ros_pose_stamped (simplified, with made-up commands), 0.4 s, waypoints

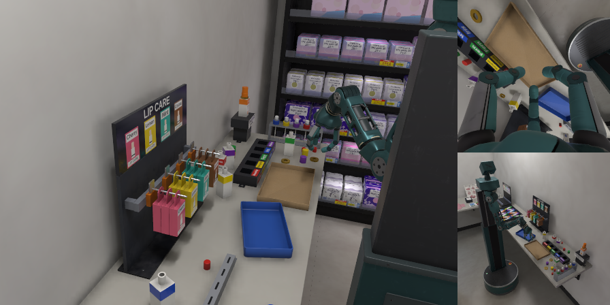R 421 262 196, 11 19 -97, -93 -33 -17, 35, tips 0 -26 152, 22 13 152, -22 13 152. Base. Camera -860 232 708, 88 25 -41, 29 -96 5
pose: {position: {x: 0.4210, y: 0.2621, z: 0.1960}, orientation: {x: -0.815, y: 0.569, z: 0.011, w: 0.112}}
gripper: {position: 0.0354}
thumb: {thumb_x: 0.0000, thumb_y: -0.0261, thumb_z: 0.1525}
index: {index_x: 0.0225, index_y: 0.0130, index_z: 0.1524}
middle: {middle_x: -0.0225, middle_y: 0.0130, middle_z: 0.1522}
base: {forward: 0.0000, left: 0.0000, turn_left: 0.000}

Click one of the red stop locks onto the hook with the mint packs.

pose: {position: {x: 0.4209, y: 0.2621, z: 0.1962}, orientation: {x: -0.815, y: 0.569, z: 0.011, w: 0.112}}
gripper: {position: 0.0355}
thumb: {thumb_x: 0.0000, thumb_y: -0.0267, thumb_z: 0.1524}
index: {index_x: 0.0227, index_y: 0.0129, index_z: 0.1524}
middle: {middle_x: -0.0219, middle_y: 0.0122, middle_z: 0.1522}
base: {forward: 0.0149, left: 0.0002, turn_left: 0.024}
